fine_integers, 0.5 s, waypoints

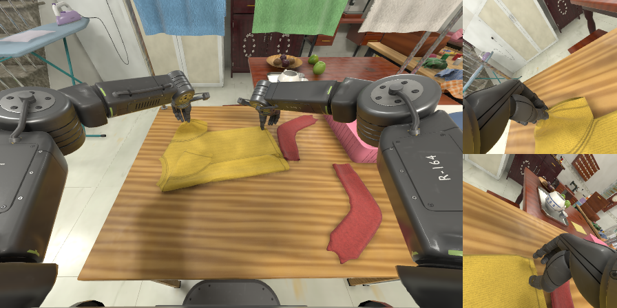R 681 -134 818, 0 0 -100, 85 -52 0, 31, tips 9 17 104, 21 60 109, 0 61 107, -11 61 103, -25 61 93. L 688 174 840, -1 0 -100, -93 -38 1, 0, tips 13 -34 106, 18 -44 106, 4 -40 106, -10 -38 102, -23 -40 92. Base. Head 0 48. Camera 134 0 1250, 67 0 -75, 0 -100 0
68107,-13407,81757,27364,15397,63,3135,932,1674,10374,2150,6000,10875,17,6140,10734,-1147,6136,10349,-2471,6109,9347,68785,17413,84030,26008,-17517,-82,0,1269,-3399,10570,1779,-4411,10607,433,-4042,10638,-1038,-3833,10202,-2289,-3986,9195,0,0,0,6,8392

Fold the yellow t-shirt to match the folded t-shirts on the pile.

67958,-12809,81470,27566,15038,46,4650,1132,874,10374,1823,6841,10572,230,6840,10555,-1008,6801,10226,-2318,7069,9203,68784,17400,84029,26006,-17519,-82,32,1744,-7011,8516,1586,-2346,9591,411,-2865,9961,-1030,-3886,10167,-2275,-4018,9191,-1,-1,0,7,8386
